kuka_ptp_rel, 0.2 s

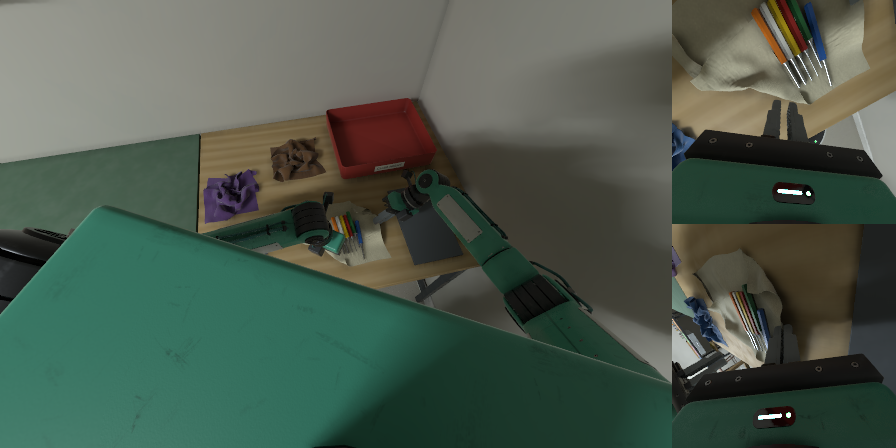R joints 38 12 -56 63 79 -76 1, 547 18 27, -32 56 -77, 38 -66 -64, 2. L joints 12 35 -52 122 25 -87 51, 391 128 81, 19 -13 -97, -16 -98 10, 10. Torso joints 788. Base. Head 18 62. Camera 116 21 780, 44 14 -88, 31 -95 0

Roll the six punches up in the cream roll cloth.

R: GRIP(0.9)
L: PTP_REL {A1 0.13, A2 -5.18, A3 0.18, A4 -2.31, A5 -2.11, A6 -5.23, A7 6.52}
